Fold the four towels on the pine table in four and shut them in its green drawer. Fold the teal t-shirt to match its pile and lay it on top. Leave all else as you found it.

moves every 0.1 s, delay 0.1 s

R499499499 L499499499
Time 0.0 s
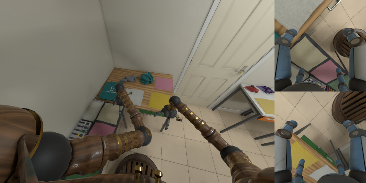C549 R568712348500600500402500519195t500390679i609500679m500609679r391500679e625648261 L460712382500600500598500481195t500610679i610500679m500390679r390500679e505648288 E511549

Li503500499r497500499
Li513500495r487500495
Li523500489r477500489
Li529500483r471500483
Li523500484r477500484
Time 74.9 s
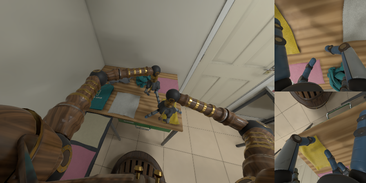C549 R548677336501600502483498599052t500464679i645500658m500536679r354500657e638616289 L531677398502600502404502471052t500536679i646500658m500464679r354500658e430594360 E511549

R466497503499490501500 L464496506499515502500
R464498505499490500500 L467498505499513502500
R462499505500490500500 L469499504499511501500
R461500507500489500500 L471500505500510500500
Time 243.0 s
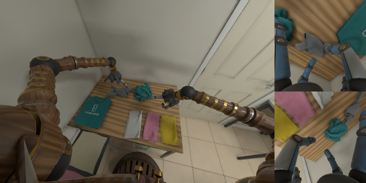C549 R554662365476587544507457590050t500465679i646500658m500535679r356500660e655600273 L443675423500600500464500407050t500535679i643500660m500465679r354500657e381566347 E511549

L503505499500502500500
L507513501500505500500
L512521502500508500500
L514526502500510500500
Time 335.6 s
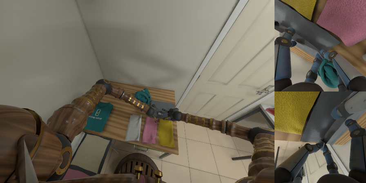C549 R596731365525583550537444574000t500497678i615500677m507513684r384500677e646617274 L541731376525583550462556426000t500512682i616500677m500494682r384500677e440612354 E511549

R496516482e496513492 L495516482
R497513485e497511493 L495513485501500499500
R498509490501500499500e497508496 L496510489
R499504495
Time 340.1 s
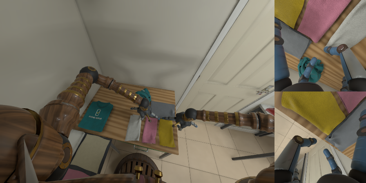C549 R596710333505599513524486596040t500470679i646500657m500530678r354500657e660580272 L513710358506599514462515409041t500530679i646500657m500470678r354500658e421586360 E511549

R503482487488495504500e501481502 L478482499487498505500e488482501
R502487490491496503500 L485486499491499504500e493490500
R500493496494498502500 L491493499495499502500e499496500
hold
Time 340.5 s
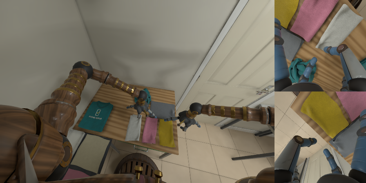C549 R598705329500600500519500598040t500470679i646500657m500530678r354500657e661573273 L506705357500600500464500407041t500530679i646500657m500470678r354500658e417581360 E511549

R499499499
hold
hold
hold
B498499500
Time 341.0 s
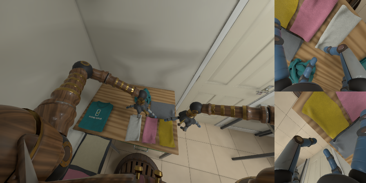C549 R597705329500600500519501598040t500470679i646500657m500530678r354500657e661573273 L506705357500600500464500407041t500530679i646500657m500470678r354500658e417581360 E511549

B491496500
B482493500
B472489500
B464485500
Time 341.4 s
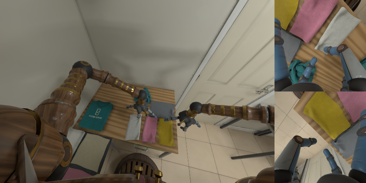C549 R597705328500600499519501598040t500470679i646500657m500530678r354500657e661573268 L506705356500600499464499407041t500530679i646500657m500470678r354500658e417580356 E511549

B456482500
B449479500
R500500500 B444477501
B441476501
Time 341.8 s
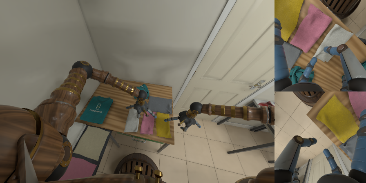C549 R598705328500600499519501598040t500470679i646500657m500530678r354500657e662573269 L506705356500600500464500407041t500530679i646500657m500470678r354500658e417580356 E511549

B439475500
B438475500
B439475500
B442476500
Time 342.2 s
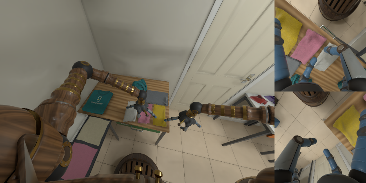C549 R597705329500600500519501598040t500470679i646500657m500530678r354500657e661573269 L506705357500600500464500407041t500530679i646500657m500470678r354500658e417581357 E511549

B446478500
B451480500
B458483500
B466486501
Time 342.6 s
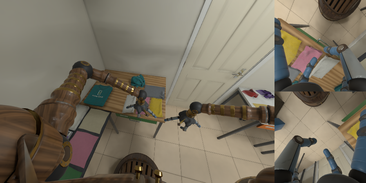C549 R597705330500600500519500598040t500470679i646500657m500530678r354500657e661573272 L506705358500600500464500407041t500530679i646500657m500470678r354500658e417581359 E511549

B474490500
B483493500
hold
hold
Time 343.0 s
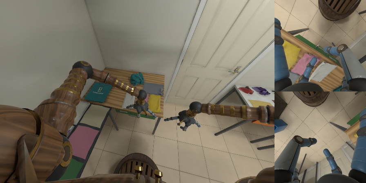C549 R597705330500600500519500598040t500470679i646500657m500530678r354500657e660574275 L506705358500600500464500407041t500530679i646500657m500470678r354500658e416581362 E511549

hold
hold
hold
hold
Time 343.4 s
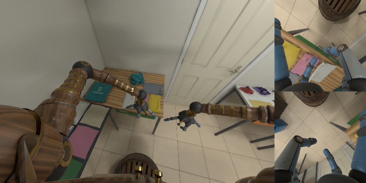C549 R598705329500600499519501598040t500470679i646500657m500530678r354500657e661573272 L506705357500600500464500407041t500530679i646500657m500470678r354500658e417581359 E511549

hold
hold
hold
hold
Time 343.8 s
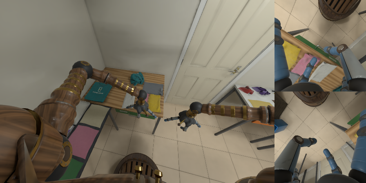C549 R598705329500600500519500598040t500470679i646500657m500530678r354500657e661573273 L506705357500600500464500407041t500530679i646500657m500470678r354500658e417581361 E511549

R499502499 L499502499
R499507498e499509502 L499507498e501509500
R499513498e499515502 L499513498e501516500
R499518499e499520502 L499518499e501520500
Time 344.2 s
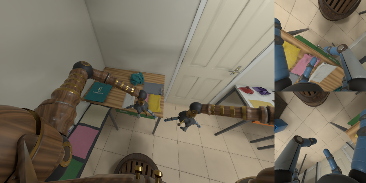C549 R598706329500600499519501598040t500470679i646500657m500530678r354500657e661575273 L506706357500600500464500407041t500530679i646500657m500470678r354500658e417582360 E511549

R499522500e499524502 L499523500e502523500
R499524500e498526503 L499525499e502525500
R499521499e499523502 L499522499e501524500
R499520499e499523502 L498520499e500523500
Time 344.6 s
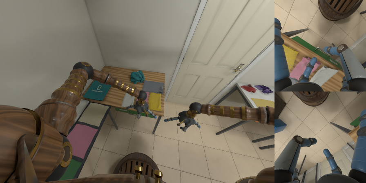C549 R598707329500600499519501598040t500470679i646500657m500530678r354500657e660576273 L506707357500600500464500407041t500530679i646500657m500470678r354500658e417583360 E511549

R498520499e499523502 L498520499e500522500
R498520499e499522503 L499520499e501522500
R499522499e499523503 L499522500e501523500
R499522499e499523502 L499522500e501523500
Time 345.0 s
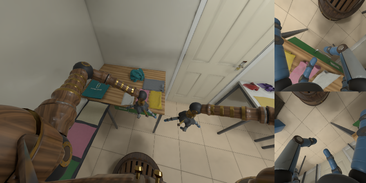C549 R598707329500600500519501598040t500470679i646500657m500530678r354500657e661576273 L506706357500600500464500407041t500530679i646500657m500470678r354500658e417583360 E511549

R499519500e499522502 L499520499e501522500
R499519500e499522502 L499520499e501522500
R499520499e499522502 L499520499e501522500
R499519499e499521502 L499519499e501521500
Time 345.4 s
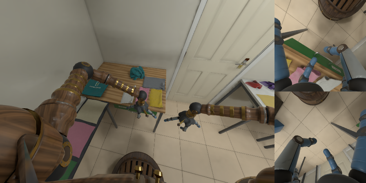C549 R598707329500600499519501598040t500470679i646500657m500530678r354500657e660576273 L506707357500600500464500407041t500530679i646500657m500470678r354500658e417583360 E511549

R499517499e499520502 L499517499e501520500
R499518499e499520502 L499518499e501520500
R499516499e499518502 L499516499e501518500
R499511499e500514502 L499512499e500514501
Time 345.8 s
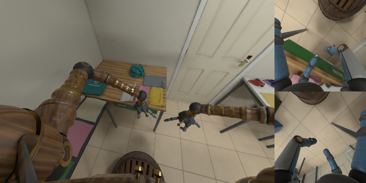C549 R598707329500600499519501598040t500470679i646500657m500530678r354500657e661576273 L506707357500600500464500407041t500530679i646500657m500470678r354500658e417583360 E511549

R499505499 Le501508501
hold
L499499500
hold
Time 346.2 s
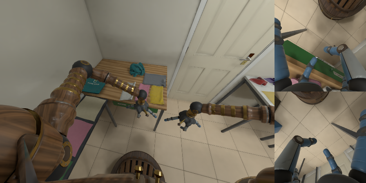C549 R598705329500600500519500598040t500470679i646500657m500530678r354500657e661573273 L506704357500600500464500407041t500530679i646500657m500470678r354500658e417580361 E511549

hold
hold
R499499500
L499499499
R499498499e500502501 Le499504500
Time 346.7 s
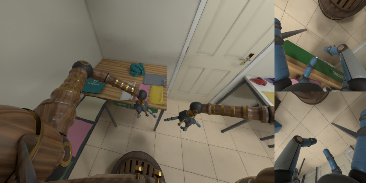C549 R598705329500600499519501598040t500470679i646500657m500530678r354500657e661573273 L506705357500600500464500407041t500530679i646500657m500470678r354500658e417580361 E511549

Re501504500 Le498506500
Re501505500 Le498506501
Re501504500 Le499505501
Re501505500 Le498507501
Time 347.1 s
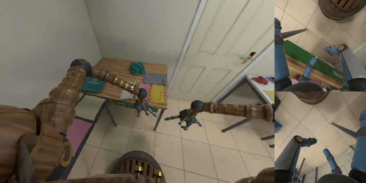C549 R598698329500600500519500598040t500470679i646500657m500530678r354500657e661568272 L506698357500600500464500407041t500530679i646500657m500470678r354500658e415576361 E511549

Re501505499 Le497506501
Re500506499 L499499499e497508500
Re500505499 Le498508500
Re500506499 Le498508500
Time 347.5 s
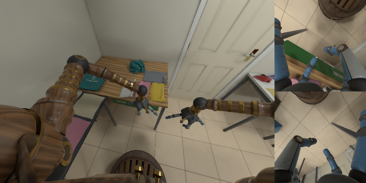C549 R598691329500600500519500598040t500470679i646500657m500530678r354500657e662562271 L506690357500600500464500407041t500530679i646500657m500470678r354500658e414571361 E511549

Re500507498 Le498509500
Re500506498 Le498509500
Re500505498 Le498509500
Re499506499 Le499508500
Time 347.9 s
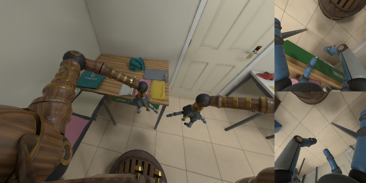C549 R598681329500600500519500598040t500470679i646500657m500530678r354500657e662555269 L506681357500600500464500407041t500530679i646500657m500470678r354500658e412564361 E511549

R499500499e499505500 Le499507500
Re499505500 L499500500e500506500
R499500500 Le501504500
Re499505501 L499501499e500505500
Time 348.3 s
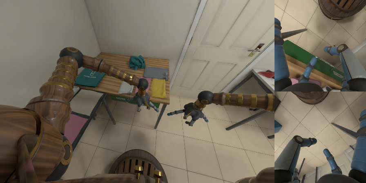C549 R598676329500600500519500598040t500470679i646500657m500530678r354500657e662551268 L506676357500600500464500407041t500530679i646500657m500470678r354500658e412561361 E511549

hold
hold
hold
hold
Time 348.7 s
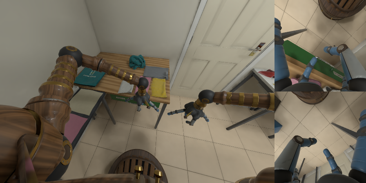C549 R598675329500600500519501598040t500470679i646500657m500530678r354500657e662550268 L506675357500600500464500407041t500530679i646500657m500470678r354500658e411560360 E511549

hold
L495502500503500498500t500497500m500502500
L491504499507499497500t500498499i499500501m500503499r501500501
L486506498511499495500t500494497i495500504m500509496r505500504
L484507498514499493500t500501500i501500500m500499500r499500500
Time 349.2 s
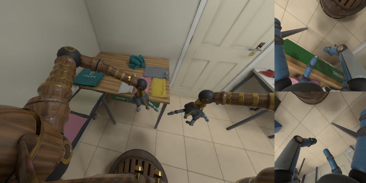C549 R598675329500600499519501598040t500470679i646500657m500530678r354500657e662550268 L504676358503600507465508407036t500528678i645500658m500472678r355500658e407560359 E511549

L482508499515499492500t500497499i499500501m500504498r501500501e474510491
L482509499515498492500t500494498i494500505m500508497r506500505e474514491
L482509498515498492500t500489495m500514493
L483509498515499493500i492500506r508500506
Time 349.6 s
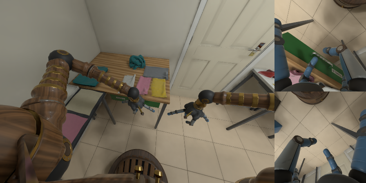C549 R598675329500600500519500598040t500470679i646500657m500530678r354500657e662550268 L497680358514595529469532410024t500522676i641500661m500479675r359500662e395566355 E511549

L483509499516499493500t500506503i506500495m500492504r494500495
L483509500516499492500t500505503i505500496m500494504r495500496
L482509502516499493500t500509505i508500493m500488507r492500493e472532480
L482510505516499493500e475530479
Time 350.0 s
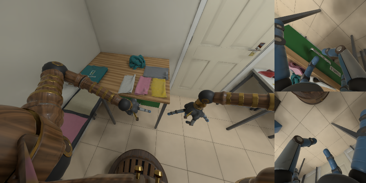C549 R598675329500600500519501598040t500470679i646500657m500530678r354500657e662550268 L490683359523584549475554420025t500523677i643500660m500479676r357500660e382580347 E511549

L483510507516499493500
L483509509516500494500
L483509510516500495500
L483510511516500494500e480527474
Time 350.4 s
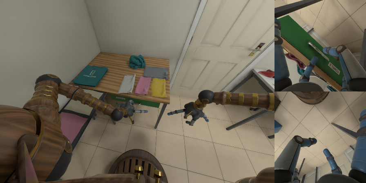C549 R598675329500600500519501598040t500470679i646500657m500530678r354500657e663550268 L483687364530568567482573434034t500527679i646500657m500473679r354500657e371593336 E511549

L483510511517500494500e481526474
L484509510516500494500e481529469
L487507508513500495500e479532462
L490505506509500497500e480531460
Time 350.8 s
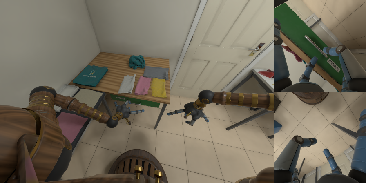C549 R598675329500600500519501598040t500470679i646500657m500530678r354500657e663550268 L477690369535548580489588453034t500527679i646500657m500473679r354500657e362605323 E511549

L494503503505500498500e488520474
Le496507491
hold
hold
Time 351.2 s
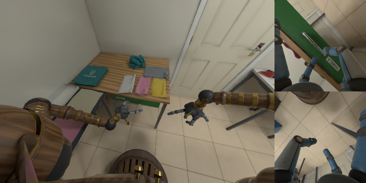C549 R598675330500600500519500598040t500470679i646500657m500530678r354500657e663550268 L475691371537542583491591459034t500527679i646500657m500473679r354500657e359610316 E511549

hold
hold
L501501502
L503502505
L504504509
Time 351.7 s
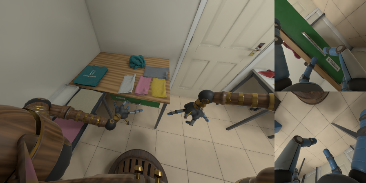C549 R598675330500600500519501598040t500470679i646500657m500530678r354500657e663550268 L476691372537542583491591459034t500527679i646500657m500473679r354500657e360610316 E511549

L505505511
L506506512
L505506513
L504504510
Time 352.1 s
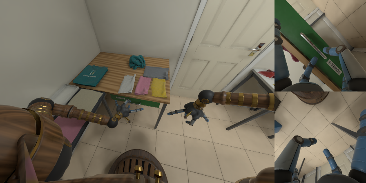C549 R598675330500600499519501598040t500470679i646500657m500530678r354500657e663550268 L478694377537542583491591459034t500527679i646500657m500473679r354500657e363612318 E511549

L503502506e506499507
L502501503
L500500501
hold
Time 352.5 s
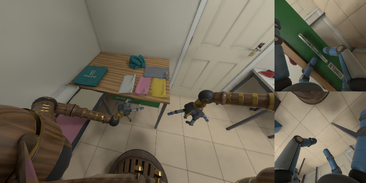C549 R598675330500600499519501598040t500470679i646500657m500530678r354500657e662550268 L479695380537542583491591459034t500527679i646500657m500473679r354500657e364613320 E511549

hold
Lt500495500m500505500
hold
Lt500495500m500505500
Lt500495500m500505500
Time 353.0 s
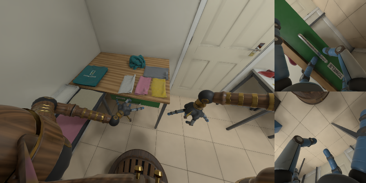C549 R598675330500600499519501598040t500470679i646500657m500530678r354500657e663550268 L479695380537542583491591458026t500523679i646500657m500477679r354500657e364612320 E511549

Lt500495500m500505500
Lt500495500m500505500
Lt500494500m500506500
Lt500495500m500506500
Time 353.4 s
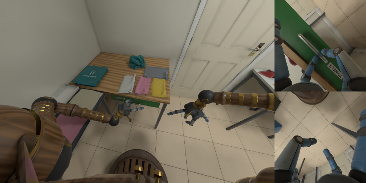C549 R598675330500600499519501598040t500470679i646500657m500530678r354500657e663550268 L479695380537542583491591458015t500517679i646500657m500482679r354500657e364612320 E511549

Lt500494500m500506500
Lt500498499m500506499
Lt500496497i499500501m500506496r501500501
Lt500490494i497500503m500515491r503500503
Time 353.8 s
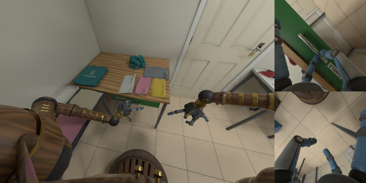C549 R598675330500600499519501598040t500470679i646500657m500530678r354500657e663550268 L479695380537542583491591458008t500514680i646500657m500486680r354500657e364612320 E511549

Lt500485490i494500505m500521485r506500505
Lt500484491i492500506m500522486r508500506
Li492500506m500522486r508500506
Li492500506r508500506
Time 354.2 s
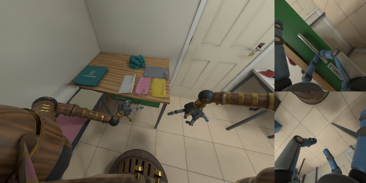C549 R598675329500600499519501598040t500470679i646500657m500530678r354500657e662550268 L479695380537542583491591458005t500512678i639500663m500487679r361500663e364612320 E511549

Li492500505r508500505
Li492500505r508500505
Li492500505r508500505
Li493500504r507500504
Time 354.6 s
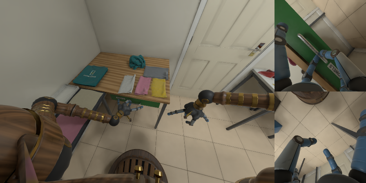C549 R598675329500600499519501598040t500470679i646500657m500530678r354500657e663550268 L479695380537542583491591458005t500512679i630500669m500487679r370500669e364613320 E511549

Li493500504r507500504
L499498496i493500504r507500504
L498498492499500501500
L497498487497500502500i495500503r505500503
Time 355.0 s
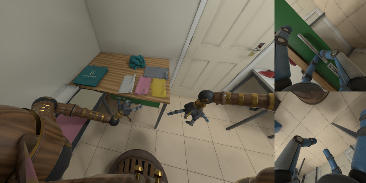C549 R598675329500600499519501598040t500470679i646500657m500530678r354500657e663550268 L479695379536542583491590458005t500512679i622500674m500487679r379500674e364612320 E511549

L496498481496499502500i495500503m500523485r505500503
L495498476495499501500
L495497475495499501500e497494500
L495497478494499502500
